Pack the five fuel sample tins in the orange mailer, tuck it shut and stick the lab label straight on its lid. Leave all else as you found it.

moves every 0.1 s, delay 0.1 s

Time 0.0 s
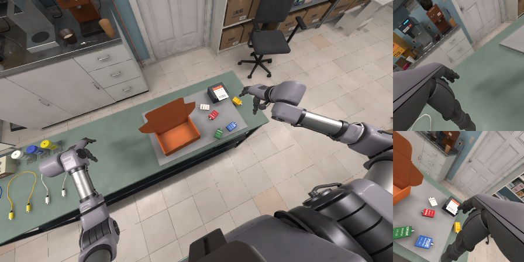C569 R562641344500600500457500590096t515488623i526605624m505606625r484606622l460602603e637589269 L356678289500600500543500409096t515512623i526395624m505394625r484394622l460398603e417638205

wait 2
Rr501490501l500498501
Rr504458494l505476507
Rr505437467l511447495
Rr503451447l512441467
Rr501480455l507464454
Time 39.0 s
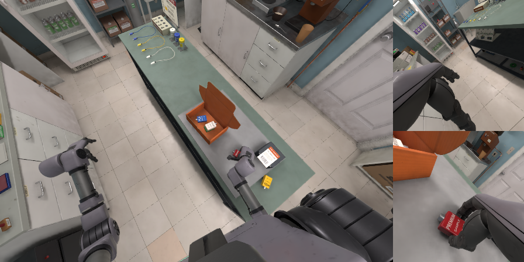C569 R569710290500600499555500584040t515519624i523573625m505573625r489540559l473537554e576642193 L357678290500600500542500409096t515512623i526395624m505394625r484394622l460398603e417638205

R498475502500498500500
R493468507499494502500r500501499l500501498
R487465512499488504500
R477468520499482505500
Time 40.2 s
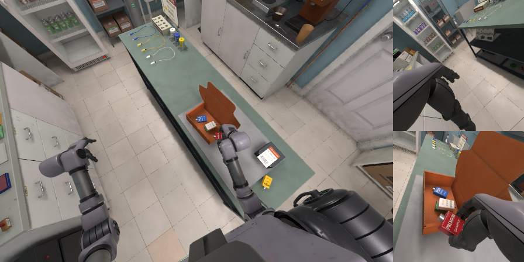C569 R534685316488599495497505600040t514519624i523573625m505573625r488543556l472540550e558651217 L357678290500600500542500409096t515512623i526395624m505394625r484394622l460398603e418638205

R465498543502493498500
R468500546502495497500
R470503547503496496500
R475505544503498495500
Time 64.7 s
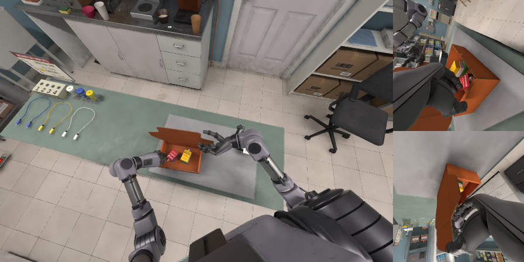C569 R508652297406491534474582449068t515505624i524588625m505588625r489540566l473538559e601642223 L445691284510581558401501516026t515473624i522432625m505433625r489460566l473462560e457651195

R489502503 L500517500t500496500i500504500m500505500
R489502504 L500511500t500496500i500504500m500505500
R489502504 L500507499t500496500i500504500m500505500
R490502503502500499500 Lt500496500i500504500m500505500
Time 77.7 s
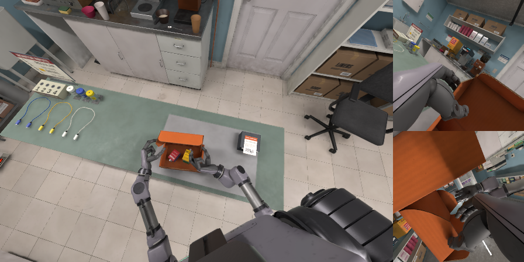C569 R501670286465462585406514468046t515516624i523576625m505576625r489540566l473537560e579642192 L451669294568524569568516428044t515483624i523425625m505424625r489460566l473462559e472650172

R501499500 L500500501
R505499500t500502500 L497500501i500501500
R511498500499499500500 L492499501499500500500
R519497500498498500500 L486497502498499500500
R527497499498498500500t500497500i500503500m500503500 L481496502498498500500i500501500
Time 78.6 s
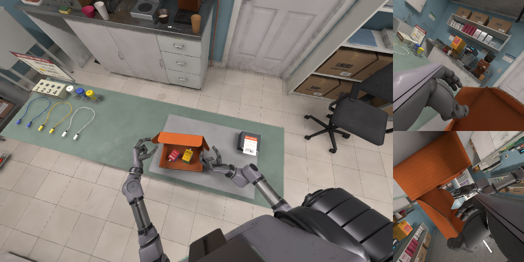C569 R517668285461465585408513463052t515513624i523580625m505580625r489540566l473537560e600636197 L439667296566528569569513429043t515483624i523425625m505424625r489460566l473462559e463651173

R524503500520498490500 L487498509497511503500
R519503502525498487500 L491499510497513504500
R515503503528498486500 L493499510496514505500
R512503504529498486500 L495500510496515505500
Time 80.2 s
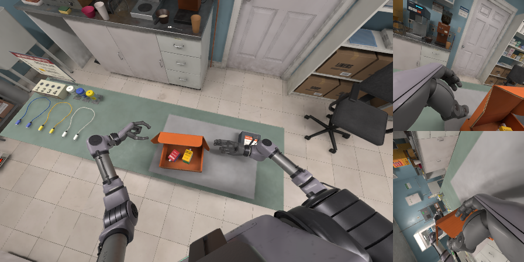C569 R531669296411455489456575550053t515513624i524580625m505580625r489540566l473537560e620630227 L433666312582557496491506401044t515483624i523424625m505424625r489460566l473462559e431638220

R489496514529499486500 L510499510497515505500
R487496513529499486500 L511499508497515505500
R485496512528499487500 L514498505497515505500
R484495508526499489500 L517499501497514504500
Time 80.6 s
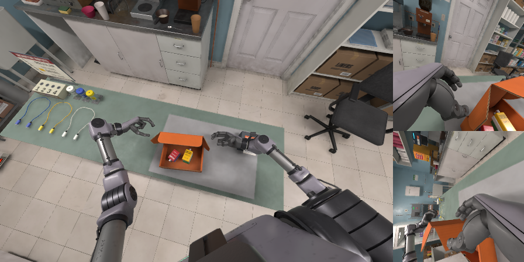C569 R526669301405484474469554578053t515513624i524580625m505580625r489540566l473537560e618632229 L437666315574562475468500405044t515483624i523424625m505424625r489460566l473462559e432629235

R483496503521500491500 L518500495497511503500
R482497499515500493500 L518500490497508503500
R483499495508500496500 L517501486498505502500
R483500493504500498500 L517501486
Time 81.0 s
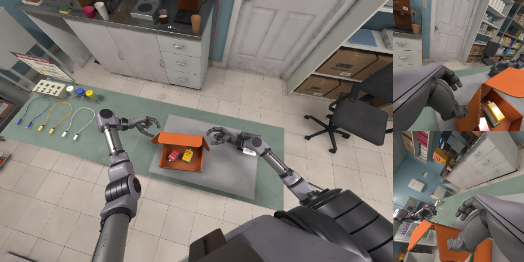C569 R518668303405507471474530592053t515513624i524580625m505580625r489540566l473537560e610638225 L444666313565564460453494412044t515483624i523424625m505424625r489460566l473462559e437626241

R482502493 L517502488
R482502495 L518502491t501500500
R483502499t500501500 L517502496
R485502502t500503500i500498500m500498500 L516502498t501497500i500502500m500503500
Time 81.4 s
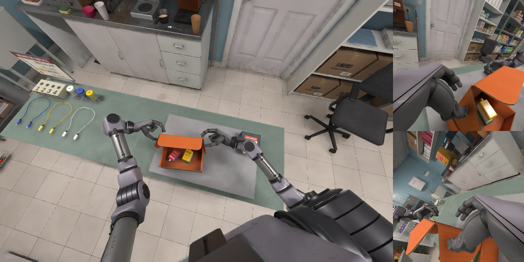C569 R511668301405510471474527593053t515512624i524580625m505580625r489540566l473537560e600643220 L451666308564565459451493413045t514484624i523424625m505424625r489460566l473462559e443633236

R487502503t500507500i499494500m500494500 L514502499t501492500i499506500m500506500
R491502503t500502500i499491500m500491500 L511503500t501488500i499509500m500509500
R494501502t499500500i499490500m500490500 L507503501t502500500i499510500m500510500
R496501501i499489500m500490500 L504502501t501502500i499510500m500511500
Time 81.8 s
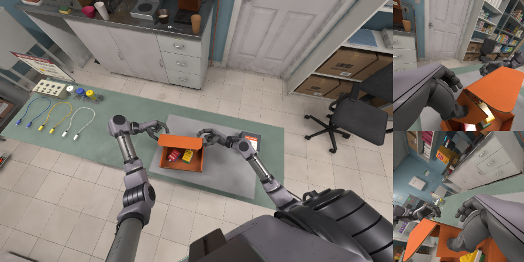C569 R505669302405509471474528593047t516513625i523575625m505574625r489540566l473537560e592646219 L456667307564565459451493413037t514482625i523430625m505430626r489460566l473462559e448634235

Rt499504500i500501500m500501500 L502502501t501496499i500500499m500500499
R498500498t500510499i500502499m500502499r500501499l500500498 L500502501t501488498i500499499m500499498r500500498l500500498
Rr500500497 L499502501t501482498i500500499m500500498r500500497
R499501496502501500500t500510500i500498500m500498500r500500497l500500497 L499502499502500499500t501484497i500503499r500500497l500500497
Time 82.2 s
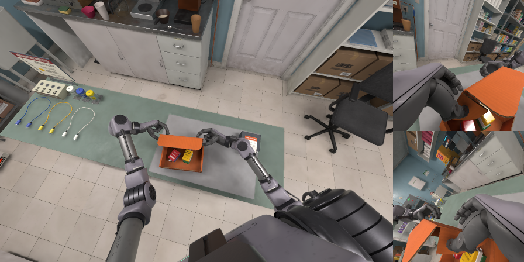C569 R505669302405510471474528593042t516513624i523570625m505570625r489540565l473538559e590647219 L457667308564565458451493413031t515482624i522435625m505435624r489460566l473462559e448634235

R499501494506501499500r500500497 L499502496506500499500t500487498i500504499m500504499r500500497
R498501491510500499500t499505500i500497500m500497500r500501498l500501498 L500503491509499499500t500491498i500504499m500504499r500500497l500500498
R498501487515500498500t499505500i500496500m500496500 L499504487512499498500i500504499r500500497l500500498
R498502484519500498500t499505499 L499504484515500498500i500505499m500503500r500500497l500500498
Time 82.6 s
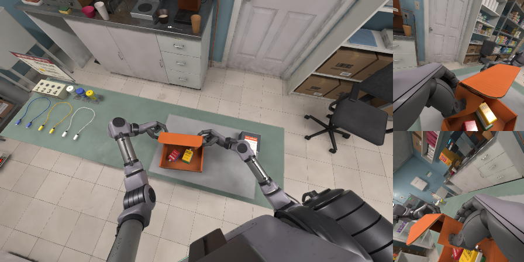C569 R504669300405513472475520595031t516522624i522568625m505568625r489540562l473538556e590647216 L456667306565567463451500413015t517469622i522437624m505439623r489460561l473462556e447637232

R497503483520501498500i500497499m500496499r500500499 L498505482516500498500t499494499i500506499r500499497l500499498
R498504484520501498500t499505499i500497499m500495499 L498506482517500498500r500499497l500499498
R498506484521500498500i500497500 L498507481517500498500t499493499i500506499m500502500l500499498
R498506484521500497500 L499508482516500498500t498493499i499507499m500503500r500499499l500499498
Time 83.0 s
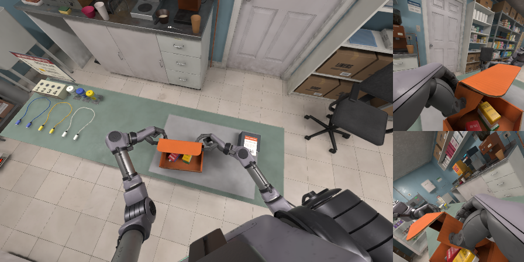C569 R503670294405523478476493597027t517524624i522565624m505566625r489541561l473538555e589645209 L455668300567572480451522416012t517467622i522438624m505442623r488459558l473462553e447643219

R498507484521500497500 L498510483516500498500m500503499r500499499
R498508484521500498500t499506499m500497499 L498511484516499498500t498492498i499508498m500504499r500499499l500499499
R498509486521500498500 L498511485516499498500t498491498r500499499
R498509487521500497500 L498512486517500498500
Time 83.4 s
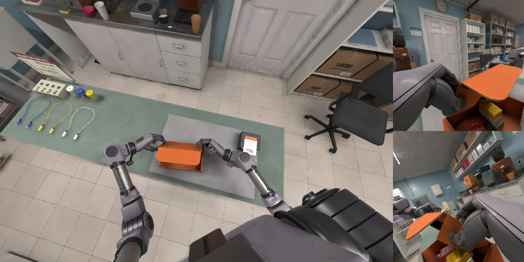C569 R502673288406533487475465590025t517524624i522563625m505564625r489541560l473538555e590644205 L455671293569573497452542423009t517466623i522440625m505444623r488458556l472460551e445648206

R498510487521500497500t498506499i500497499m500496499 L498514486516500498500
R498510489520500498500 L498514487516500498500
R499510490519500498500l500500499 L498514489515500498500
R499510491518500498500 L498513490514500498500i500507499m500504499
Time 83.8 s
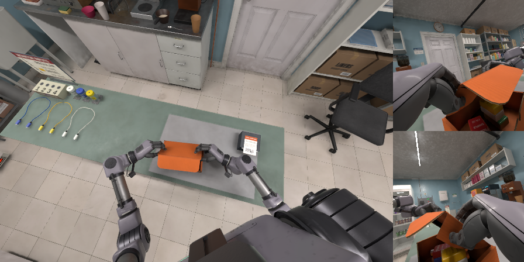C569 R501678282408539498473440575023t517525624i522563625m505563625r489541560l473538555e591643203 L454676288571569514454561436006t517464623i521442624m505444623r488457555l472460551e442649196

R499508493515499498500t499507499i500497500r500501499 L499511493511499499500
R499506495511499499500t499508498i500496499m500496499r500501498l500501498 L499509495508499499500
R500502498t500509498i500495499m500496499r500501497 L499505498504500500500t498495498i500504498m500502499
Rt500510498m500496499l500501498 Lt498497499i500503499m500501500
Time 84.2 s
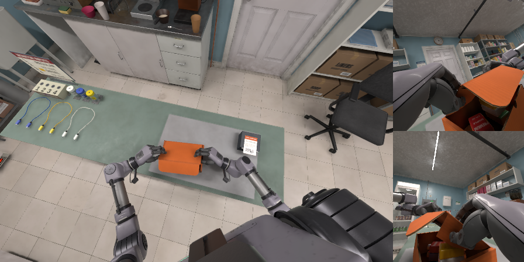C569 R501682279409541507471425560021t516526624i522562625m505562624r488542559l473539553e590643204 L454680285573563526456573447005t516464623i521443625m505445623r488457555l472460551e440649191

Rt500511498i500495499m500495499r500501498l500501498 Lt498498499i500502499m500499500
Rt500512497i500494498m500494498 L499502500500500500500t498498499
Rt499509498i500495499m500495499
Rt499504499i500497499m500497499r500500499 Lt499495499i500504499m500502500
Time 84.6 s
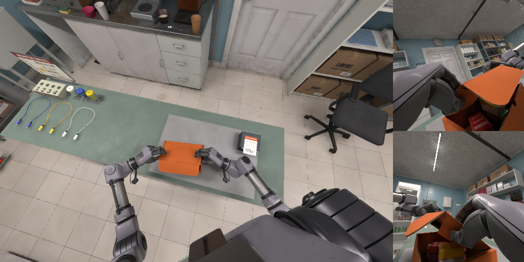C569 R501681280409541507471425560016t516529624i522560624m505560624r488543557l472540551e590643204 L454680285573563526455573448009t516466623i521441625m505444624r488457555l472460551e440649191

Ri500497500 Lt499492498i500506498m500503499
Rt499500500i500499500m500499500r500500501l500500501 Lt500494498i500504499m500502499
Rm500500501r500499502l500499502 Lt500499500i500501500m500500499
Rt499501500i500499500r500499503 Lt500501500i500499500m500499500
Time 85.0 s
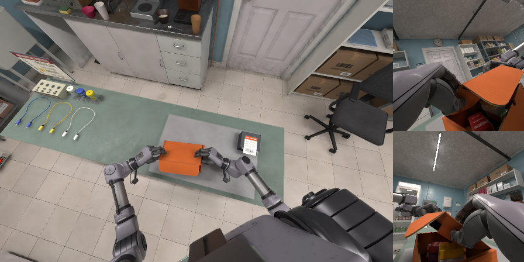C569 R501681279409541507471425560017t516528624i522560625m505560625r488543556l472540551e590643204 L454680284573563526456573448009t516467623i522441625m505444624r488457555l472460551e440649191

R500500500501500500500t499501500i500499500r500499503l500499502 Lt500501500i500499500m500499500
Ri500499500m500499499r500499503l500499502 Lt500500499i500499500m500499500
Rt500501500r500499503l500499503 Lt500500499i500499500m500499500
Ri500499500r500499503 Lt500502500i500496500m500496500
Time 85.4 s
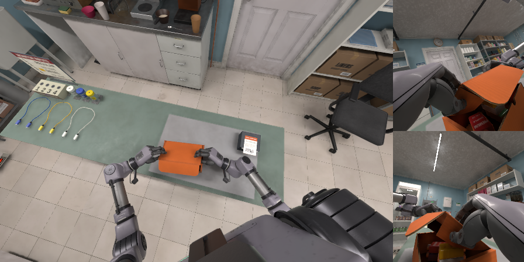C569 R501681279409541508471425559020t515526625i522561626m505561625r488541560l473539554e591643204 L453680284573563526455573448015t516470624i522439625m505442624r488457555l472460551e440649191

Rt500501500m500499500l500500502 Lt500507500i501491499m500490500r500502504l500501503
Rm500499500r500500502l500500502 Lt499509501i501490500m500489501r500503506l501502505
Rm500499500 Lt500509501i501494500r500502508l501502506
Lt500506501l500501505
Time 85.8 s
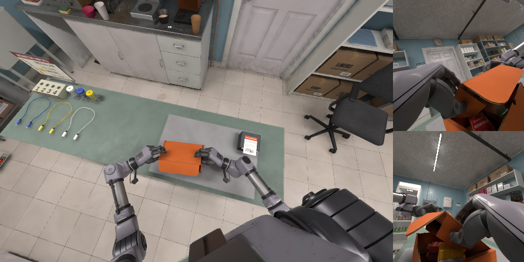C569 R501681279409541508471425559021t516525625i522561626m505561625r489540563l473538557e591643204 L454680285573563526455573448030t515477624i523431625m505433624r488459559l473461554e440649191

Rt499501500i500499500r500500501 Li500501500r500500504
Rm500500499 L500500500
Rl500499501 L499500500l500500501
L497499501t501499499r500500501
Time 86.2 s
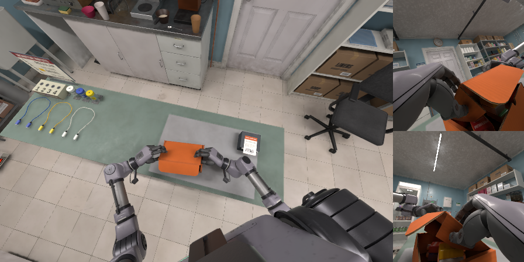C569 R501681279409541507471425559022t516525625i522561626m505561625r489541564l473538558e591643204 L454680285573563526455573448038t514482625i523429625m505430625r489460565l473462559e440649191

Rm500499500 L495498501
Ri500500499 L493497501t501502499i500496500m500495500
Ri500499499 L490496501t501506500i501492500m500492500
R499501500m500499500 L487496501t501510500i501490500m500490500
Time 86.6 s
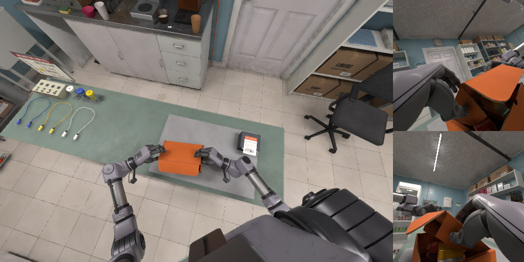C569 R501681279409541507471425559022t516525625i522562626m505562625r489541565l473537559e591643204 L452679285573563527455573448040t515483624i523429625m505429625r489460566l473462559e438649192

Rt500503499 L482497501t500509500i501489500m500489500
Rt500504499i500497500m500498500r500500499l500501499 L479498501498499501500t500509500i501489500m500489500
Rt500505499i500497499m500497499l500501498 L480498501495499502500t500509500i501489500m500489500
Rt500506499i500496499m500496499r500500497l500500498 L485497500492498503500t500509500i501490500m500490500
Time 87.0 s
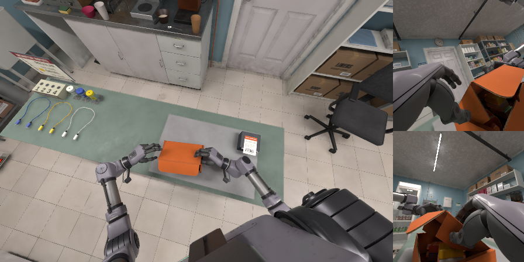C569 R501681279409541507471425559022t516525624i522563626m505562626r489541564l473538558e591643204 L444678286572564526455572447064t515494624i524415625m505415625r489460566l473462559e432647193

Rt500505499m500497499l500500498 L493497500488497504500t500505500
Rr500500497l500500498 L499497498484495504500
Rr500501498l500501498 L503496499483494504500
Rt500503499 L504496498483493504500
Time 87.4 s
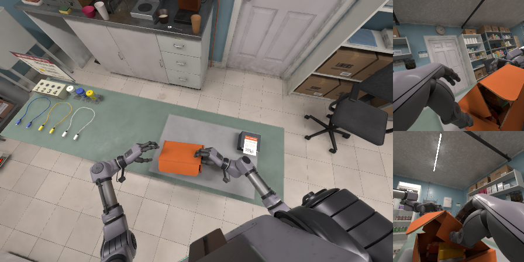C569 R501681280409541508471425559020t516527624i522562626m505561625r489541561l473538556e591643204 L441677285568571517455559433082t515502624i525405625m505405625r489460566l473462559e432647192

Rm500498499 L506496498483493503500
Ri500498499r500500501 L507494497484492503500
Rt500504499i500497499l500500501 L508492497484492503500
Rt500505499 L509492495484491502500
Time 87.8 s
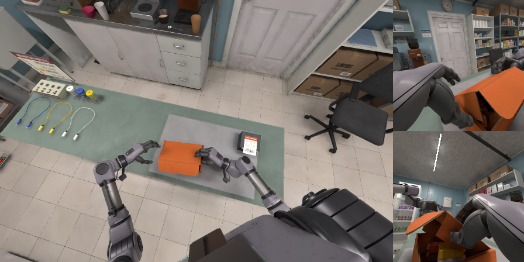C569 R501681280409541508471425559021t516526624i522562625m505561625r488541560l473539555e591643204 L443675284562578505460537416082t515502624i525405625m505405625r489460566l473462559e437649190

Rt500507499i500495499m500496499r500500499l500500499 L510491495484490502500
Rr500500498 L512491494484490502500
Rt500507499r500501497l500501498 L515492495484490501500
Rt500505499i500496499l500501498 L517495495485490500500
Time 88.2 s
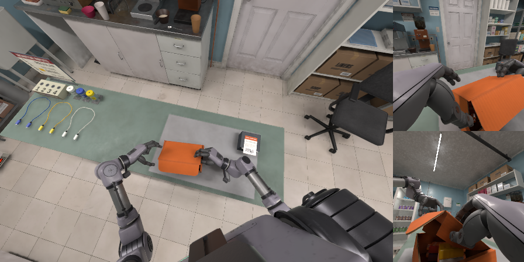C569 R501681279409541508471425559019t516527624i522561625m505561625r488541560l473539554e590643204 L447671281560580495473514405082t515502624i525405625m505405625r489460566l473462559e447651190

Rt500503499i500497499m500498499 L518499494487492499500
Rt499501499i500498499r500499501l500499500 L516504494490494499500t500495500i500503500m500503500
Rt499501500m500499500r500499502l500499502 L511509495494496500500t500494500i499505500m500505500
Rr500499503l500499503 L506513495498498500500t500496500i500501500m500501500
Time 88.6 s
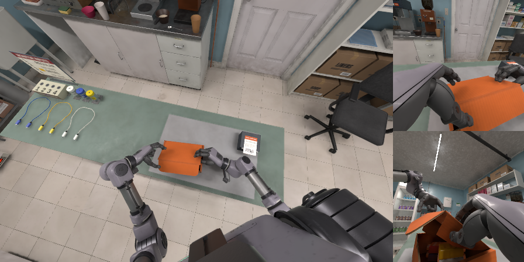C569 R501681280409541508471424559020t516527624i522561625m505561625r488542558l472539552e590643204 L454671278561578488486496401080t515501624i525406625m505405625r489460566l473462559e459652193

Rt500506499i500497499m500497499 L502513495502499500500t500492501i500504500m500504500r500500499l500500499
Rt500505499r500501500l500501500 L500510497506500499500t500496500i500503500m500502500r500501500l500500501
Rt500504499m500498499r500500499l500500499 L500508498509500499500t500495500i500505500m500505500r500500501l500500501
L500506498511500499500i499505500m500501500
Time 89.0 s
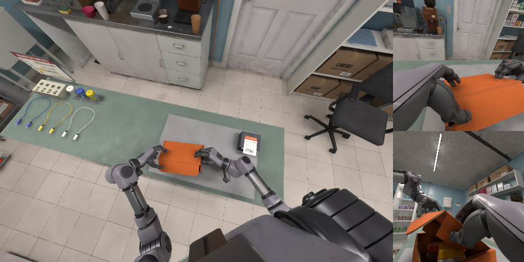C569 R501681279409541508471425559020t516526624i522562625m505561625r488541561l473539555e591643204 L456676277562578490488498401068t515493624i524411625m505410625r489460566l473462559e462652189

Ri500498500 L500505499511500499500t499497500i500502500m500502500r500499500l500500499
Rr500500501 L500504500511500499500t499493500i500502500m500503500r500500497l500500498
Rl500500501 L501504501511500498500l500500497
Rt500503500i500499500 L500503501510500498500t499493500i500504500m500505500r500500497
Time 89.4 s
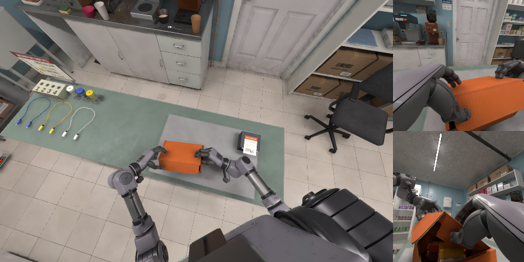C569 R501682279409541508471425559020t516526624i522561625m505561625r488541560l473539554e590643204 L456678277563577503488514402061t516490624i524414625m505412625r489460566l473462559e460652182

Rt500501500i500500499m500499500r500500499l500500499 L500502501509500499500t499493500i500504500m500505500r500500497l500500498
Rt500499500i500501500m500501500l500500499 L500502501509499499500i500504500l500499498
R502499500 L500501501509499499500t499494500i500504500m500504500r500499498
R504498500i500501500m500501500 L501501501509500499500t499494500i500504500m500504500l500499499
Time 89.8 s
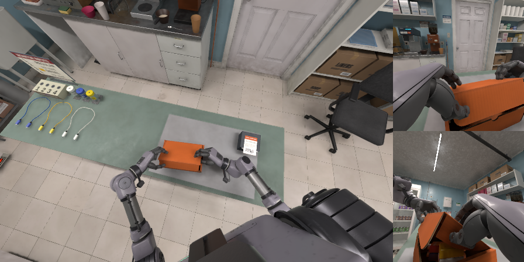C569 R501682279409541508471425559022t515524625i522561625m505561625r488541560l473539554e590643204 L456678278565575513488527404051t516484624i524419625m505417625r489460562l473462556e457652177

R506497500t501500500i500501500m500502500 L501502502509500499500i500504500m500504500
R508497500t501498500i500504500m500504500 L501502502509500499500t499495499i500504500m500505499
R511497499t501495499i501510500m500510500r500499503l500499502 L501503500509500499500t499495499i500503500m500505499
R515497499t501494499i501511500m500511500r500499504l500499504 L500504499509500499500t499495499i500503499m500505499
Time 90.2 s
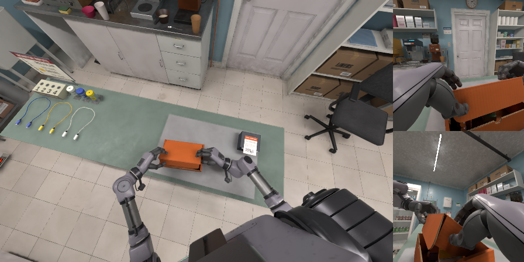C569 R503681279409541507471425559028t515520625i522563625m505564625r488541560l473539554e594642205 L456678278566572523489539409042t516479624i523424625m505421625r488459561l473461555e455651173

R519498498t501495499r500499505l500499504 L500507498510500499500i500502500
R521499497t500499500l500500503 L500510496512500498500
R519499497t499502500r500500502 L500513494512500498500
R514500498t499504500l500500501 L499514493511500499500t499496500i500502500m500505500
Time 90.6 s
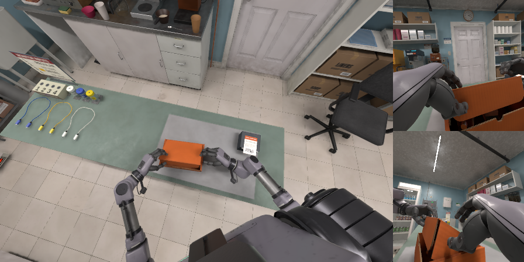C569 R511680278409541507471425559045t516515624i523574625m505574625r489540565l473537558e602639206 L456681277567566533489552416037t516477624i523427625m505423625r488459561l473461555e452650169

R507500499r500500501 L499512494509500499500
R502500499 L499509496506500499500m500506499
L500505498503500499500t499496499i500502499m500507498
Lr500500499l500500499
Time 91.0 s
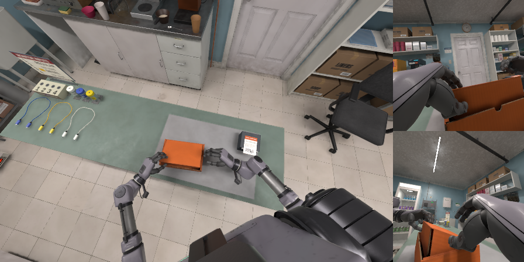C569 R515679278409541508471425559042t515518624i523574625m505575625r489540566l473537559e606637207 L455685275568560541490563423036t516476624i523428625m505422626r488459561l473461555e448650167

Lt499498500i500501500m500506499
Lt500496500m500506499
Lt500497500m500504499
Lt500499500m500501500
L500500500499500501500t500500499i500500499m500499500
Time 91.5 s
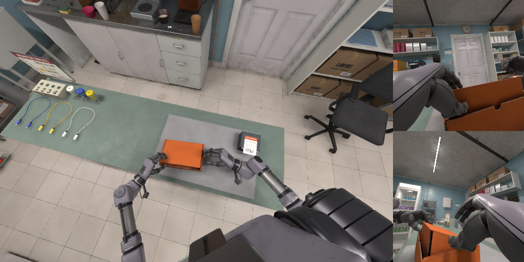C569 R515679278409541508471425559041t515518624i523574625m505575625r489540566l473537559e606637207 L455686275569560542491564424036t516477624i523429625m505423626r488459560l473461554e448649167

L500499500496500501500t500501500i500499500
L500499500492500501500i500498500m500499500
L500499501489500501500t499501500
L501499502487500501500t499503500i500496500m500497500
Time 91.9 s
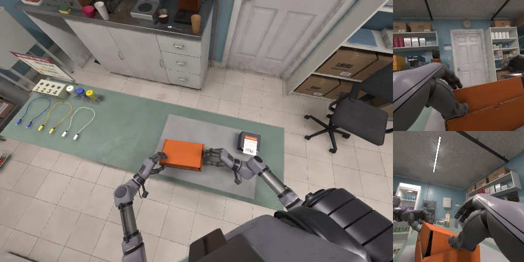C569 R515679278409541508471425559041t515518624i523574625m505575625r489540566l473537559e606637207 L455686275568564536490557418041t516479624i523427625m505420626r488459560l473461554e449650167

L501499501485501502500t499507500i501494500m500496499r500501503l500501502
L500500501485501502500m500496499r500501504l500501504
L499502500487500502500i500497500r500501505l500501504
L499506498491500502500t500502500i500498500
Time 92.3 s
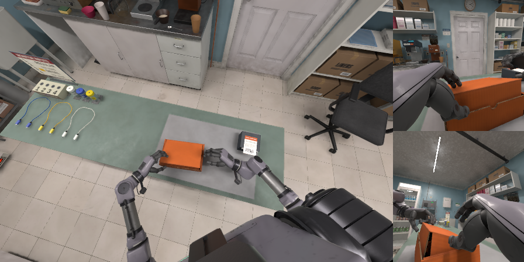C569 R515679278409541508471425559041t515518624i523574625m505575625r489540566l473537559e606637207 L455686275566572521488538408052t515485624i523421625m505414625r489460563l473462557e453651170

L500510497495500501500m500502500r500500502
L500513497497500500500l500500501
L500514497m500504500
L500513497
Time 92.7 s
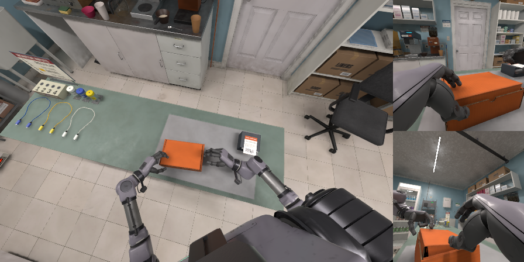C569 R515679278409541508471425559041t515518624i523574625m505575625r489540566l473537559e606637207 L455690274566574516488532406055t515486624i524420625m505413625r489460566l473462559e455651172

L500510498m500505500
L500506499
L500503500m500504500
L500502499
